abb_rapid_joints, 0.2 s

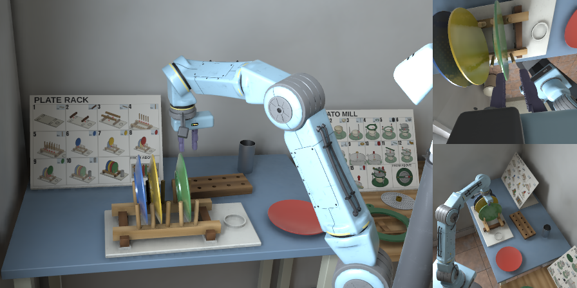R joints -14 25 -21 78 -25 94 2, 581 -15 1116, -1 -9 -100, -60 -80 8, 23. Torso joints 467. Camera -153 886 1638, 52 -75 -40, -80 -59 6
MoveAbsJ [-13.7,24.7,-20.6,78.0,-24.9,94.4,2.4], vmax, fine, tool0;
g_MoveTo 23.0;
Set_torso [467.1];

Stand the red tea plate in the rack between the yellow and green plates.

MoveAbsJ [-15.1,22.2,-22.7,86.5,-32.3,92.2,1.8], vmax, fine, tool0;
